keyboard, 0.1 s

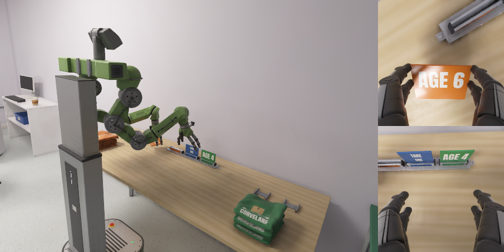R 33 553 1412, 24 93 29, 79 0 -62, 126, tips 19 -72 147, 18 72 146, -18 72 147, -18 -72 147. L -215 651 1711, 12 99 6, 36 2 -93, 114, tips 18 65 148, 18 -65 148, -18 -65 148, -18 65 148. Base. Camera 733, 2 29 96, 100 -6 0

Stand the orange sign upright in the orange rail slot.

L> d3 r3 s2 i1 q2 l1 x14
